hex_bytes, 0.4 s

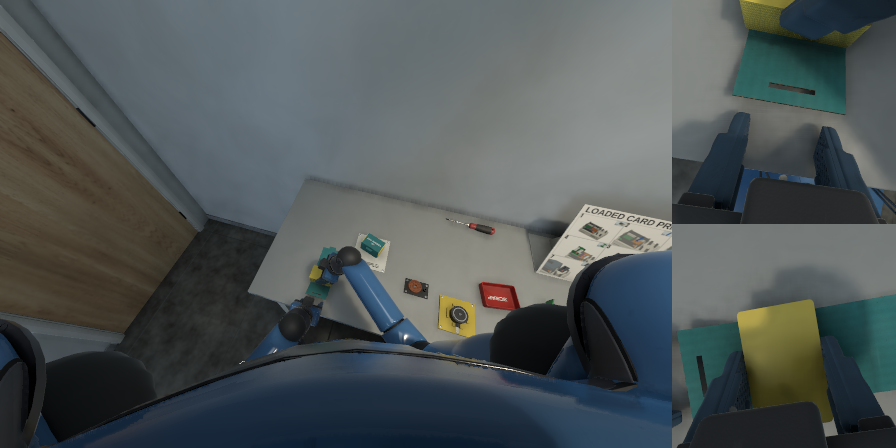R -52 834 310, -40 91 12, 29 0 96, 53. L -85 855 204, 14 87 48, 96 0 -29, 50. Base. Camera 878, 0 84 54, 100 0 0

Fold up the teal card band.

8008058117F88027FA483800800800800800800780800800800
